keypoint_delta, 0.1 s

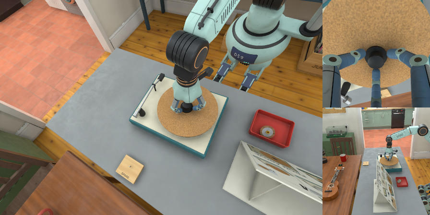R 22 502 273, 0 100 0, 8 0 -100, 46, tips 0 -31 147, 27 16 146, -27 15 147. Base. Camera 625, -13 87 47, 99 15 0

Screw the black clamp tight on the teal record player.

R500500500501499490499500510t500505500i496498500m505497499
